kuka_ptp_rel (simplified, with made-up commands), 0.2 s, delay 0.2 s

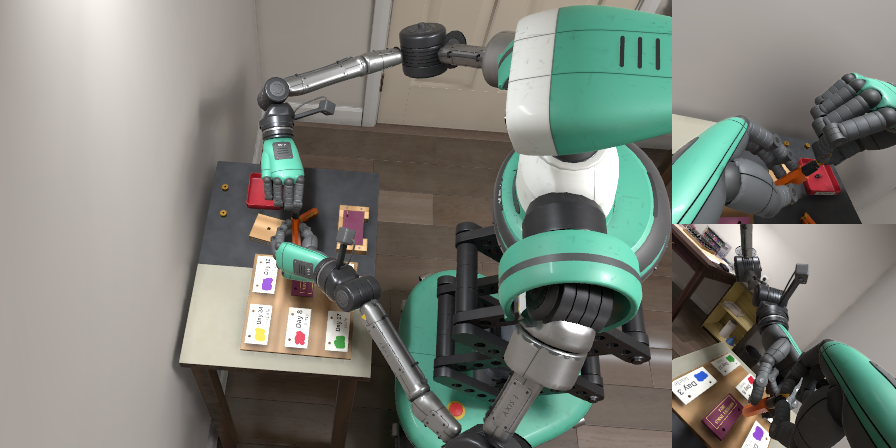R joints 66 35 -57 81 124 -73 -81, 502 -22 851, -9 48 -87, -29 83 48, 0, tips 17 35 107, 19 55 109, 7 43 74, -10 41 66, -21 39 59. L joints 28 44 -45 121 18 -31 99, 497 1 821, 15 -87 -46, -98 -17 0, 10, tips 15 -31 126, 24 -57 126, 5 -56 126, -10 -43 57, -21 -39 54. Torso joints 181. Base. Camera 381 687 1988, 3 -52 -85, -99 -11 4

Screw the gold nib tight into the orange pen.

R: PTP_REL {A1 -1.34, A2 5.80, A3 -2.10, A4 8.04, A5 -2.67, A6 12.78, A7 15.89}
R: SET_thumb({thumb_x 1.4, thumb_y 8.8, thumb_z -6.0})
R: SET_index({index_x 2.0, index_y -7.9, index_z -5.7})
R: SET_middle({middle_x 0.1, middle_y -0.1, middle_z -1.9})
R: SET_ring({ring_x 0.1, ring_y -0.1, ring_z -2.7})
R: SET_little({little_x 0.5, little_y -0.1, little_z -1.5})
L: PTP_REL {A1 -0.05, A2 -0.01, A3 -0.03, A4 -0.10, A5 -0.01, A6 0.10, A7 -0.01}
L: GRIP(0.0)
